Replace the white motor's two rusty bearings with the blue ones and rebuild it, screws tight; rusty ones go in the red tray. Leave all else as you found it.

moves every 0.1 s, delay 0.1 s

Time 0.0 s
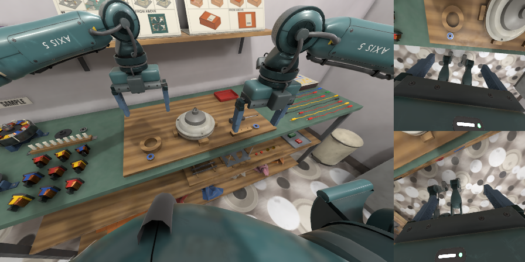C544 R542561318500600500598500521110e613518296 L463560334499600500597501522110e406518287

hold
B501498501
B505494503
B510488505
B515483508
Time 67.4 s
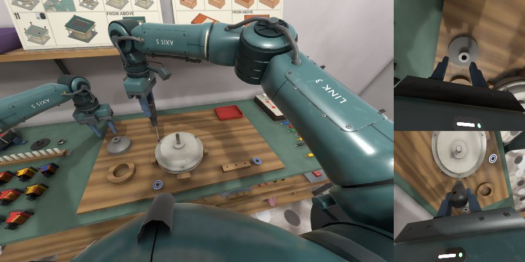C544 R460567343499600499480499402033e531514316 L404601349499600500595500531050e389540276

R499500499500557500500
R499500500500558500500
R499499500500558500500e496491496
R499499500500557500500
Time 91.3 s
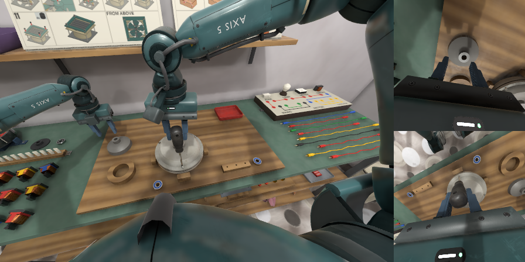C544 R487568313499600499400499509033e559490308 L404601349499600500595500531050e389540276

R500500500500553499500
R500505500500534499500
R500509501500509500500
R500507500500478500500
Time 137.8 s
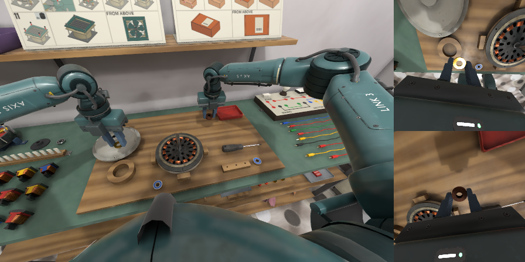C544 R517597377498599515599500513034e575527321 L435585321499600500600501502028e382534268

R533516538505502501500
R533516538505503500500
R532515537505503500500
R531515536504502500500
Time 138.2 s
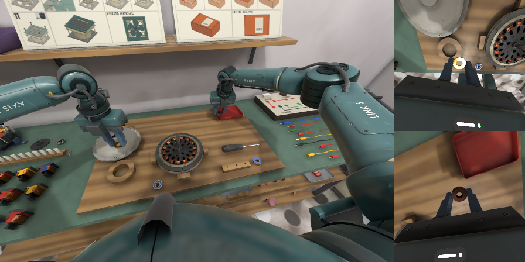C544 R532604393498598521600500509034e576534322 L435585321499600500600501502028e382534268

R527514532504502501500
R518514521
R508513510
R501508504501500500500
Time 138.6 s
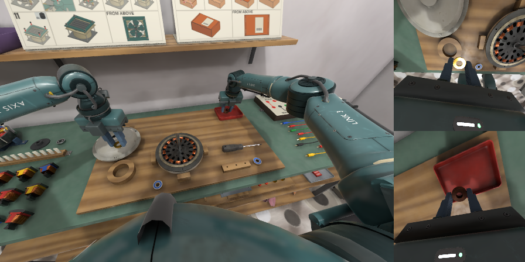C544 R543611406498596526600501506034e571541323 L435585321499600500600501502028e382534268

hold
hold
hold
hold
R499503500500499500500
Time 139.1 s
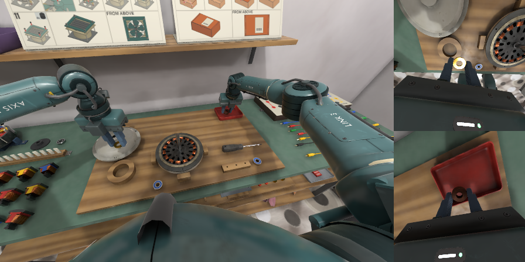C544 R544613407498596527600501506034e569543323 L435585321499600500600501502028e382534268

R497507500
R497511500500499500500
R499512500
R500512500
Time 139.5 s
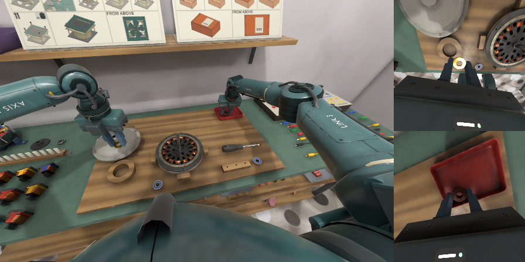C544 R543616407497596527600501508034e568545323 L435585321499600500600501502028e382534268

R500510500500500500511
R500505500
hold
hold
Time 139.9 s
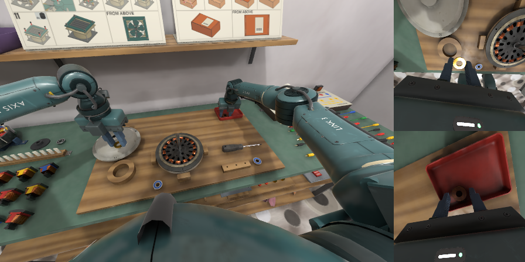C544 R543620407497596527600501508045e566547323 L435585321499600500600501502028e382534268

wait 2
R500492499
R501484497500501500505
R505480487499503500500
R508482474497506501500
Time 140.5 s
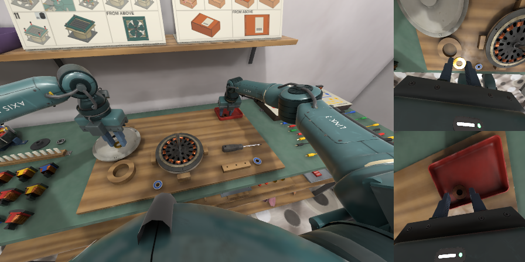C544 R543617407498596527600500507045e569545323 L435585321499600500600501502028e382534268

R513489460496510501500e545476489
R515496451495512501500e545478483
R516499446494512502500
R515500446494512502500
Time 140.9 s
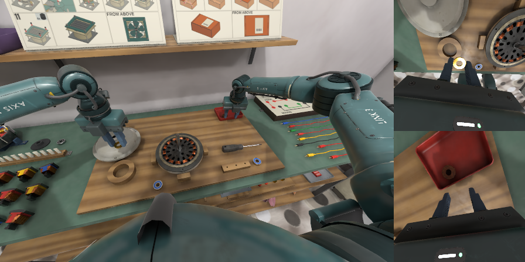C544 R548612391500597523600501494047e587535318 L435585321499600500600501502028e382534268

R515499446494513502500
R516500446494513501500
R516500447494512501500
R515499447494512502500
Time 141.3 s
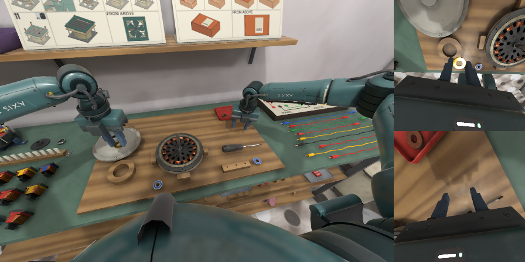C544 R555611368501599515597503476050e603532308 L435585321499600500600501502028e382534268

R515499447494513502500e527497473
R515499447494513501500 Le501497501
R515499448494512501500
R514500451494511501500
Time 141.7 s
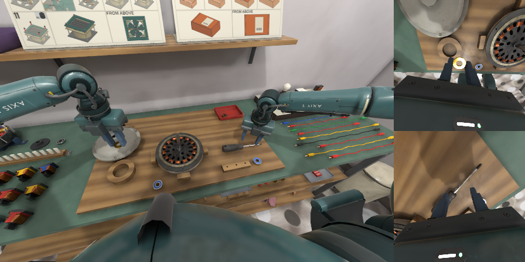C544 R561611345501600507591502458050e616531296 L435585321499600500600501502028e382534268

R511501463495509501500
R507500476497506501500
R503499489
R501500497
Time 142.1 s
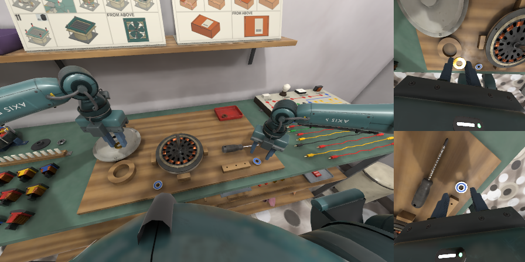C544 R566611329499600500584501446050e624534285 L435586321499600500600501502028e382534268

hold
hold
R500500500
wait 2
R500505501
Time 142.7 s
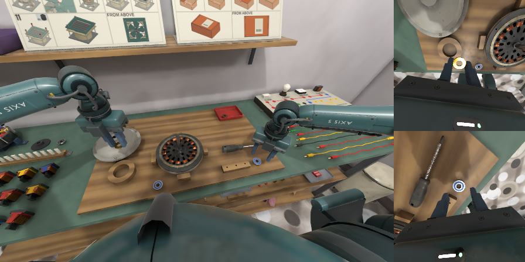C544 R566611328499600500584501446050e624534284 L435586321499600500600501502028e382534268

R501512501
R501519501
R501522502
R500520501
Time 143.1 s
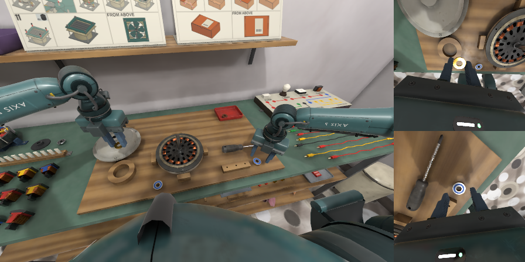C544 R567616328499600500584501446050e623535286 L435586321499600500600501502028e382534268

R500515500
R500507500500500500500
R500502500
hold
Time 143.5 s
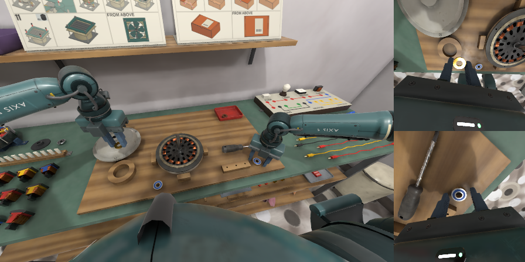C544 R567622329500600500584500446050e622536288 L435586321499600500600501502028e382534268

R500500500500500500473
hold
hold
hold
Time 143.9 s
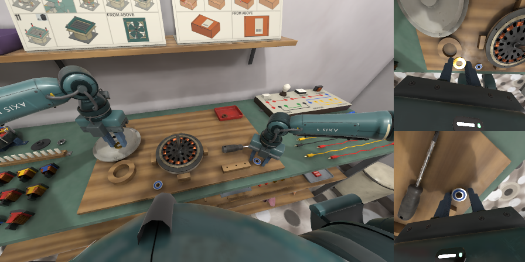C544 R567622329500600500584500446037e622536288 L435586321499600500600501502028e382534268

hold
hold
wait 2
R500491500
R498482500
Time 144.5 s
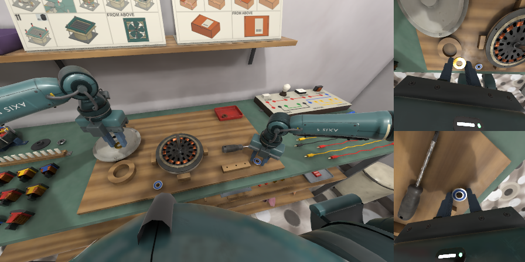C544 R567622329500600500584500446033e622536288 L435586321499600500600501502028e382534268

R492472501500498500500
R483468502500496500500
R469471504500492500500
R457477505500488500500
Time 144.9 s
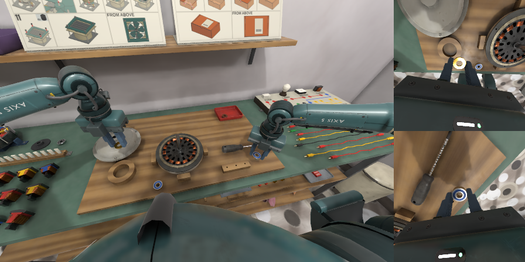C544 R561610329499600500586501450033e622534288 L435586321499600500600501502028e382534268

R451481505499487500500e468485537
R450482505500487500500e466485535
R451481505500487500500e463485532
R451481504500486500500
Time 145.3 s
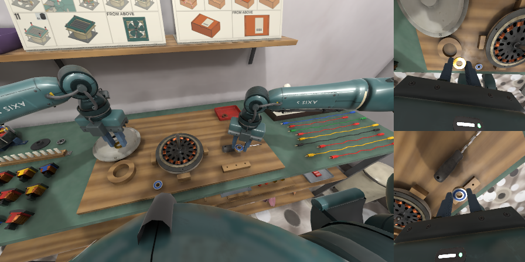C544 R540601331500600500595500468033e610527302 L435585321499600500600501502028e382534268

R450481505500486500500
R450482505500487501500
R450482505500487501500
R451482506500487500500e456489517
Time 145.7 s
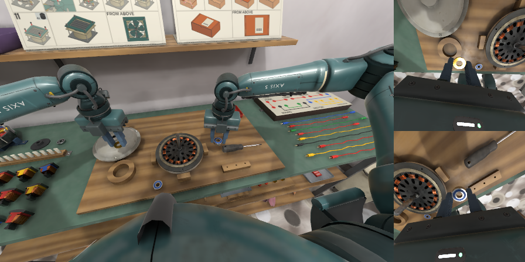C544 R518593333500600499599500488033e592522314 L435585321499600500600501502028e382534268

R450483506500487500500e454489514
R449485506501486501500
R450489505501486501500
R452493504500487500500
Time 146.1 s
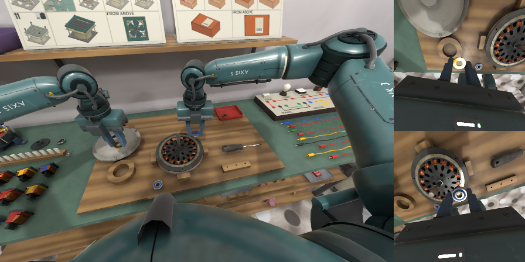C544 R496586336500600500600500508033e572518320 L435585321499600500600501502028e382534268

R463497504500490500500
R476499503500494500500
R489499501500497501500
hold
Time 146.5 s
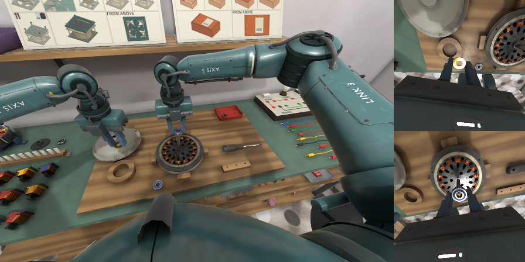C544 R482585337500600499598500521033e556519322 L435585321499600500600501502028e382534268

hold
hold
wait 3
R500504501
R500509501
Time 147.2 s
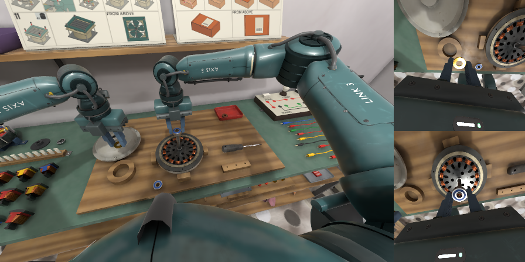C544 R482584337499600499598501521033e556519322 L435585321499600500600501502028e382534268

R500513500
R500516500
R500523500
R500530500
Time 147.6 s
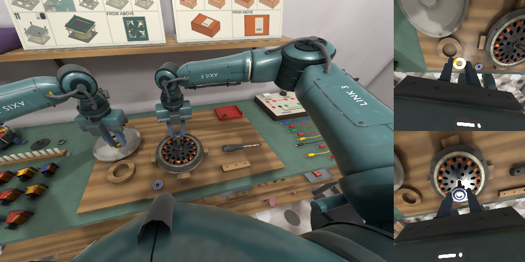C544 R482590337500600499598501521034e556522323 L435585321499600500600501502028e382534268

R500533500
R500531500e497511501
R500525500e495509501
R500519500
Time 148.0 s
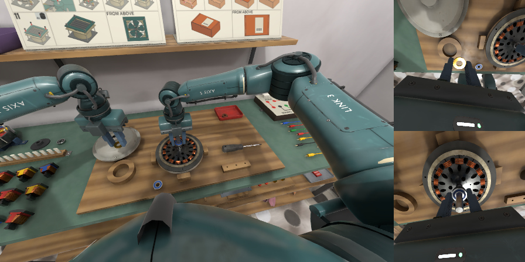C544 R482603337500600499598501521033e554528324 L435585321499600500600501502028e382534268

R500511500
hold
hold
R500500500500500500512
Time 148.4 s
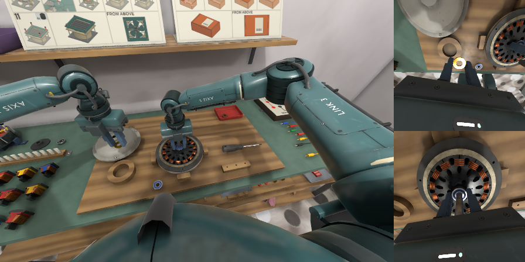C544 R482608337499600499598501521034e553531324 L435585321499600500600501502028e382534268

hold
hold
R500500500
hold
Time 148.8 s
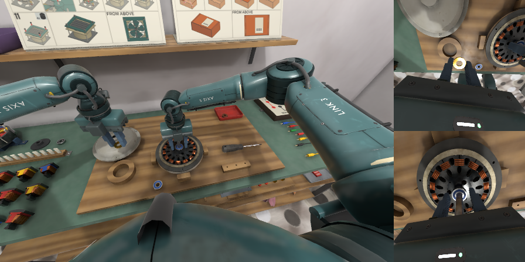C544 R482608337499600499598501521046e553531324 L435585321499600500600501502028e382534268

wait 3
R500496500
R500488500
R500474500
R500460500
R505456501 L504500501
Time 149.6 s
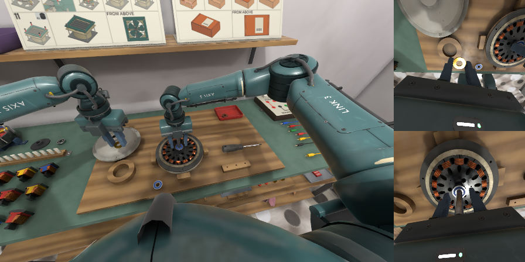C544 R482603337499600499598501521046e554528324 L435585321499600500600501502028e382534268

R513463502 L510500504
R526476503 L522500508
R540490505 L535501512
R549501506 L544501514
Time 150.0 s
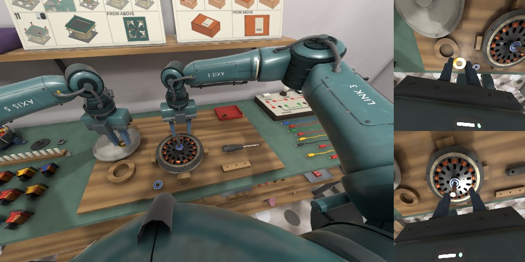C544 R488587338499600499598501521046e562520322 L439585323499600500600501502028e385534272

R553506506e546500490 L548501515e534497531
R553509506 L549501516e538496530
R553509506 L549501516
R552509506 L548500516
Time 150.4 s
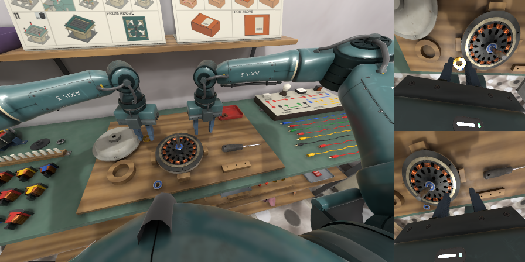C544 R510588340499600499598501521046e582520318 L459585330499600499600501502028e400533285

R551509506 L546500516
R543508505 L538501513
R530506504e521501487 L527501509
R517504502e510499493 L515500505
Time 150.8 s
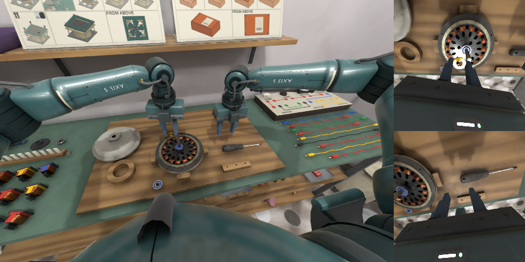C544 R531592343499600499598501521046e599524310 L478586336499600500600501502028e417533294

hold
R501500500 L501500500
hold
hold
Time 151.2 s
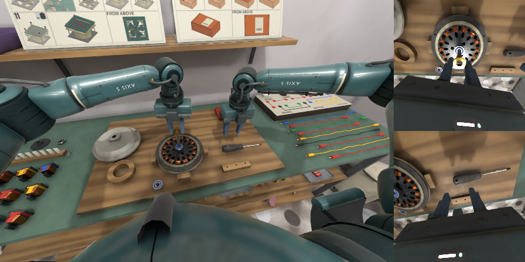C544 R536593344499600499598501521046e602524308 L483586337499600500600501502028e421533296

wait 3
L499504500
L499508500
L499512499
L500514499
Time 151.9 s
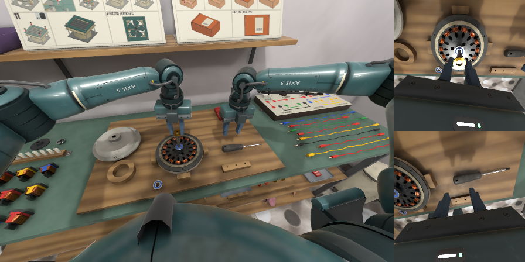C544 R536593344500600499598501521046e601524309 L482588337499600500600501502028e420534296

L500520500
L500526501
L500530501
L501529500
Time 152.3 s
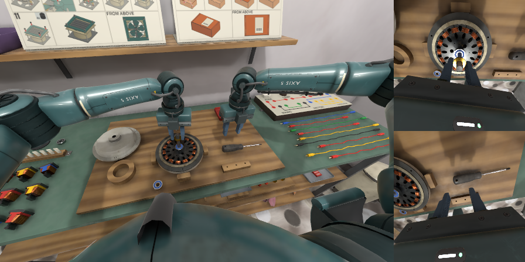C544 R536593344500600499598501521046e601524309 L482596337499600500600501502028e420538296

L501523500
L500516500
L500509500
hold
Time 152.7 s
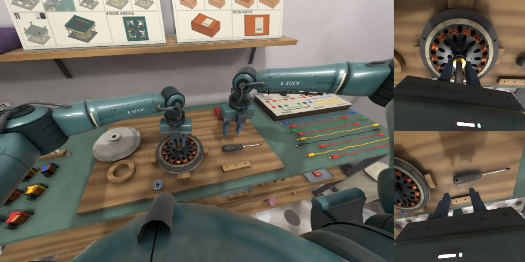C544 R536593344500600499598501521046e601524309 L483606337499600500600501502028e421543296

hold
L500500500500500500512
hold
hold
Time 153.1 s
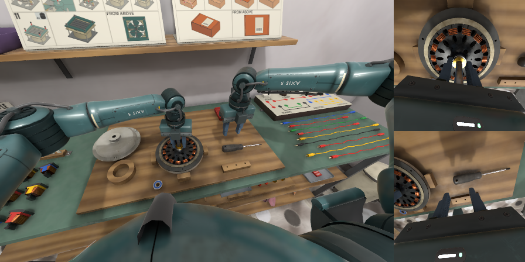C544 R536593344500600499598501521046e601524309 L483607337499600500600501502036e421543296

hold
L500498500
L500495500
L500492500
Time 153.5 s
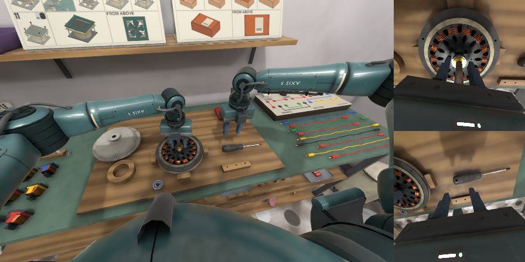C544 R536593344500600499598501521046e601524308 L483607337499600500600501502040e421543296

L500491500
L500493500
hold
L500499500
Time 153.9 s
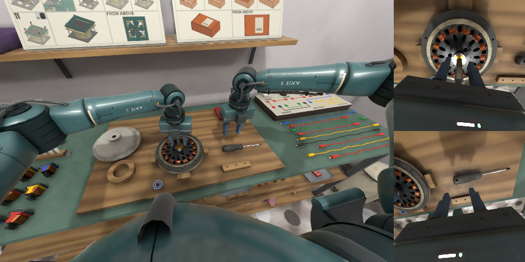C544 R536593344500600499598501521046e601524309 L483603337499600500600501502040e421542296

L500500500500500500460
hold
hold
hold
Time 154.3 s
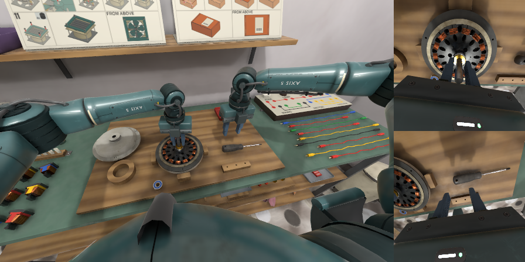C544 R536593344500600499598501521046e601524309 L483603337499600500600501502021e421542296

hold
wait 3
L500495500
L500489500
L500480501
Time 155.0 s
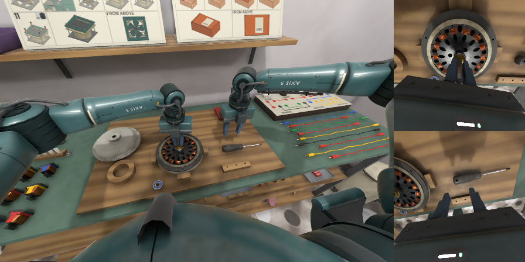C544 R536593344500600499598501521046e601524308 L482603337499600500600501502014e421541295

R499499499 L500472501
R493501499 L498464499
R485504498 L493463497
R472508496 L480473494
